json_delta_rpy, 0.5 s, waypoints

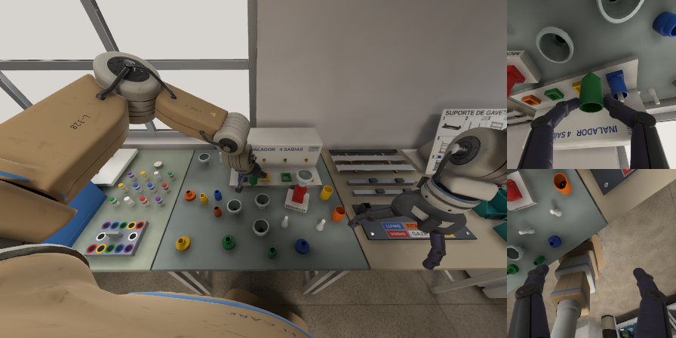R 337 -197 236, -10 3 -100, -27 -96 0, 126, tips 0 -74 146, 0 74 147. L 510 192 129, 53 3 -85, -5 100 0, 30, tips 0 23 146, 0 -24 146. Base. Head 21 45. Camera 94 29 616, 65 25 -72, 36 -93 0

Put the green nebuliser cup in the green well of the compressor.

{"right": {"thumb": {"thumb_x": 0.0, "thumb_y": 0.1, "thumb_z": 0.0}, "index": {"index_x": 0.0, "index_y": -0.1, "index_z": 0.1}}, "left": {"position": {"x": 101.9, "y": -96.9, "z": -1.9}, "rotation": {"roll": -0.2, "pitch": 0.0, "yaw": -22.4}, "grip": 0.12, "thumb": {"thumb_x": 0.0, "thumb_y": -21.6, "thumb_z": -8.8}, "index": {"index_x": 0.0, "index_y": 32.0, "index_z": -14.0}}, "base": {"forward": 0.1, "left": 0.0, "turn_left": 0.0}}
